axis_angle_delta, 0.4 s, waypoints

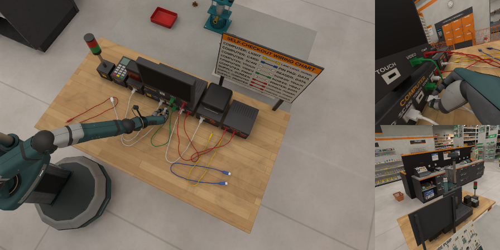R 564 675 897, -3 85 -52, 100 3 -1, 4, tips 14 33 125, 17 58 126, 6 45 62. Base. Camera 901 252 2088, -15 31 -94, 91 42 0

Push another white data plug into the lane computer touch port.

position: 0.1 0.3 -0.1; rotation: 0.08 -0.99 0.15 0.5; gripper: 0.0; thumb: 0.2 1.0 -0.2; index: 0.1 -1.1 -0.3; middle: 0.0 -0.1 0.0
base: 0.0 0.0 0.0
